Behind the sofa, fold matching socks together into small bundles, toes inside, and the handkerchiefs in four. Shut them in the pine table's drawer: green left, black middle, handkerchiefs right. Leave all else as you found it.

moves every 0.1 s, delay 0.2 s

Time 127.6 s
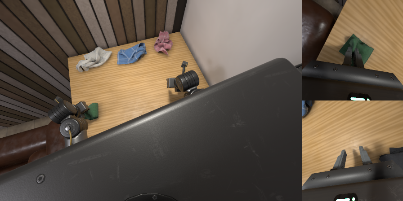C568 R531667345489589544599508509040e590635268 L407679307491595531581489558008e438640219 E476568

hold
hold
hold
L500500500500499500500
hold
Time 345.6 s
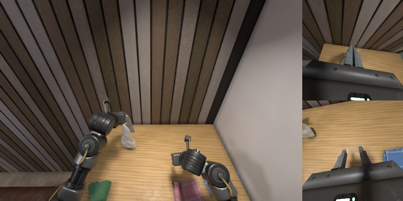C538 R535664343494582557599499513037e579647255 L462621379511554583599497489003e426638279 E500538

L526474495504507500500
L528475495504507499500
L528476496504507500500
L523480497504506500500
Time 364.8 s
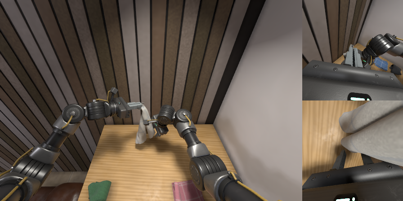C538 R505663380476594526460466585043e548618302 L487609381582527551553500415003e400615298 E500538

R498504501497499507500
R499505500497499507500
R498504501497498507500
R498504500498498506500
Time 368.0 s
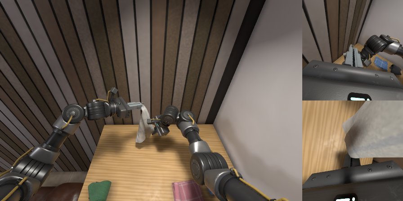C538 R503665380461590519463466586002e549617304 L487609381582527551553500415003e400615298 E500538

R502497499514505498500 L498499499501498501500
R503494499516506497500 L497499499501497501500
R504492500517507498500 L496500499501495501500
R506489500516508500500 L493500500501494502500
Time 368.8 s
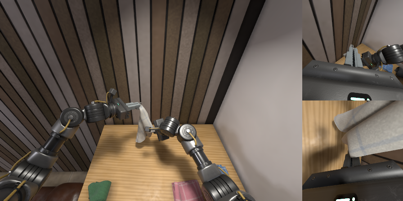C538 R506659380472578557475437574002e564633287 L483609381575529560562503421003e398617295 E500538

R515472500508510509500 L483501499499486505500
R516469500505510510500 L481500499499486506500
R515469501504510511500 L480502499499486506500
R515467501504511511500 L480504499499485505500
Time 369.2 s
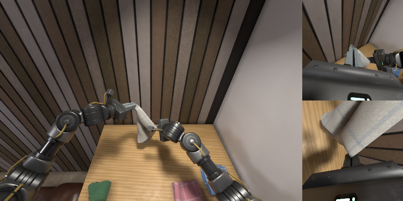C538 R511649380473566570492426567002e572636283 L477609381561534571574507433003e396619292 E500538

R514467501504511511500 L482507499499485505500
R513466501505510511500 L484510499498485504500
R512466501505510512500 L485513499498484503500
R510467501504511512500 L486516500498484502500
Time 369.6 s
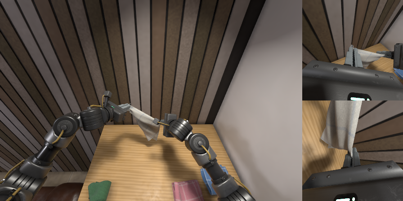C538 R517636380475558577514423563002e573637281 L469611381543539581585512449003e397621290 E500538

R508470501502511512500 L487517500499485502500
R507477501501509510500 L489515500499487501490
R506484501500507507500 L490513500499490501500
R505492500500504504500 L492507501499494501500
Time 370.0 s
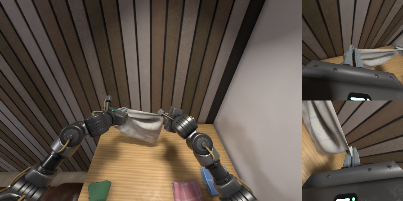C538 R519623380477551583535425556002e574635283 L465618380526542587593512466005e400627285 E500538

L492504501500496501500
L492501502
hold
hold
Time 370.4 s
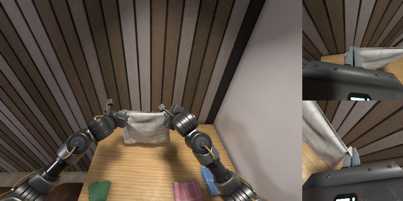C538 R520620380479550584541426554002e575634285 L465620380522542588595511471002e400627284 E500538

hold
hold
hold
hold
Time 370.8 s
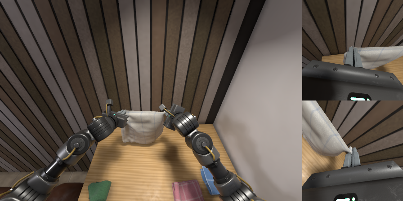C538 R520620380479550584541426554002e574635284 L464620380521542588595511472002e400627284 E500538

hold
hold
hold
hold
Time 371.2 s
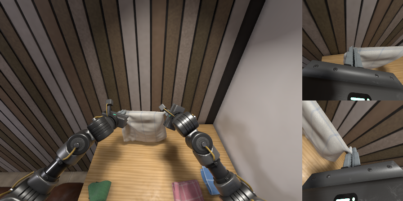C538 R520620380479550584541426554002e574635284 L464620380521542588595511472002e400627284 E500538

hold
hold
hold
hold
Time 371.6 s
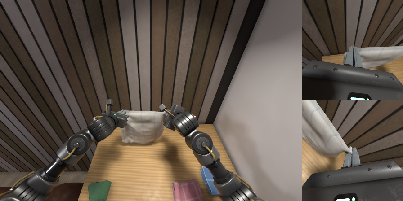C538 R520620380479550584541426554002e574635284 L464620380521542588595511472002e400627284 E500538

hold
hold
hold
hold
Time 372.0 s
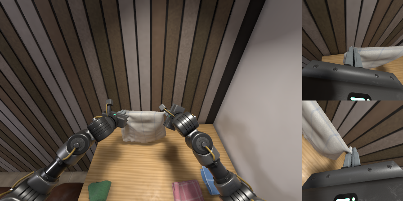C538 R520620380479550584541426554002e574635284 L464620380521542588595511472002e400627284 E500538

hold
hold
hold
hold
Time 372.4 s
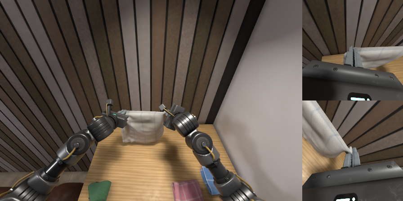C538 R520620380479550584541426554002e574635284 L464620380521542588595511472002e400627284 E500538

hold
hold
hold
hold
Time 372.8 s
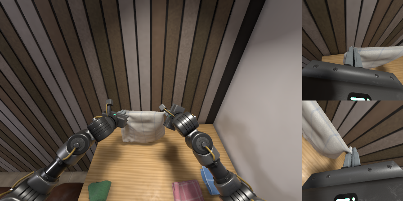C538 R520620380479550584541426554002e574635284 L464620380521542588595511472002e400627284 E500538

hold
hold
hold
hold
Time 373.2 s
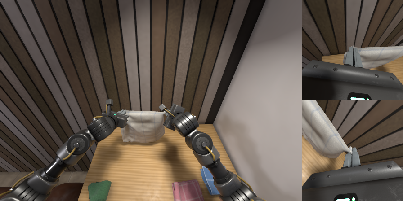C538 R520620380479550584541426554002e574635284 L464620380521542588595511472002e400627284 E500538

R503506500499500500500e496504495 L499506501497498502500
R502514499497500500500e495505492 L502514500494497503500
R501525496495500500500e495507488 L505524497491496504500
R500531493494500500500e496509486 L507531493489496504500
R500534487494499500500e496511482 L505534488488498502500
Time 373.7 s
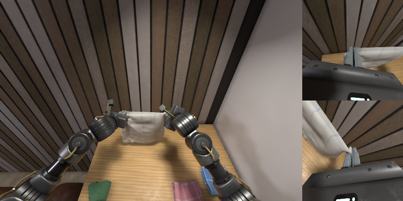C538 R520624380479552583541428556002e573636282 L465624380518547586596512473002e403628285 E500538

R500532482494499500500e497511480 L503532483489500499500
R499529477494499500500 L501529477491502496500
R499526474494499500500 L500526473492502495500
R500524472494499500500 L500524472493502495500
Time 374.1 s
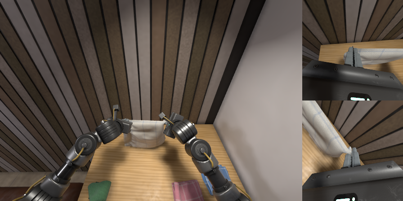C538 R520637374478558578541433562002e572641274 L467637374516560578596509474002e413636277 E500538

R500524471494499500500 L500523472494502496500
R500525472494499500500 L501524473494501497500
R500525473494499500500 L501524473495501497500
R500525474494499500500 L500525474496500498500
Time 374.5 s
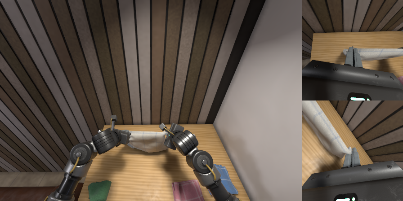C538 R520647363477564573540438567002e573644264 L467647363523566572595500470002e420643266 E500538

R499526475494499500500 L499526474497500498500
R499526475494499500500 L500526475497500499500
R500525474494499500500 L500526475498500499500
R500525474494499500500 L501525474498500499500
